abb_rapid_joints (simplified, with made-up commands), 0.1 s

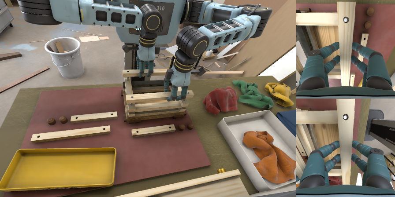R joints 105 31 -94 128 -78 85 95, 310 -48 154, 0 0 -100, -100 -2 0, 20, tips 18 -18 131, 19 19 131, -19 19 131, -19 -18 131. L joints 104 25 -99 98 -78 85 73, 449 46 150, 0 0 -100, 100 2 0, 21, tips 19 19 130, 19 -18 130, -19 -18 131, -19 19 130. Torso joints 662. Base. Camera 790 -162 551, -62 20 -76, 17 98 12
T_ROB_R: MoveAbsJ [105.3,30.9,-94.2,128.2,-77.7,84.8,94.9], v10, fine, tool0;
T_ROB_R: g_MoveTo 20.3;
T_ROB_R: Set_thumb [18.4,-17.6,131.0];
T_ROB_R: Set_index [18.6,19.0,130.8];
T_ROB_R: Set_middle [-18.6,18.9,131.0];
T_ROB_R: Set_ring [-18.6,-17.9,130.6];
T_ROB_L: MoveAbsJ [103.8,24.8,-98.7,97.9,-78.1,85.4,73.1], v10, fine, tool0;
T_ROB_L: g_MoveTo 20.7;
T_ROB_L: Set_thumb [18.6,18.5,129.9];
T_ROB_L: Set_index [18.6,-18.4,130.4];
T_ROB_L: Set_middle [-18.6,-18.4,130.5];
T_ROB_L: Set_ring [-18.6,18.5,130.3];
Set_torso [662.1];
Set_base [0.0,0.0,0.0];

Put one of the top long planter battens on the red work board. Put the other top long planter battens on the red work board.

T_ROB_R: MoveAbsJ [108.7,31.5,-89.4,126.4,-71.2,88.9,93.5], v200, fine, tool0;
T_ROB_R: g_MoveTo 5.4;
T_ROB_R: Set_thumb [18.3,-3.2,125.4];
T_ROB_R: Set_index [18.6,-1.6,122.1];
T_ROB_R: Set_middle [-18.6,-1.8,122.2];
T_ROB_R: Set_ring [-18.6,1.6,122.4];
T_ROB_L: MoveAbsJ [106.3,24.5,-96.4,96.3,-75.3,88.7,72.1], v200, fine, tool0;
T_ROB_L: g_MoveTo 5.9;
T_ROB_L: Set_thumb [18.6,7.4,126.5];
T_ROB_L: Set_index [18.6,0.5,122.7];
T_ROB_L: Set_middle [-18.6,1.2,122.7];
T_ROB_L: Set_ring [-18.6,0.6,123.3];
Set_base [0.1,0.0,0.0];
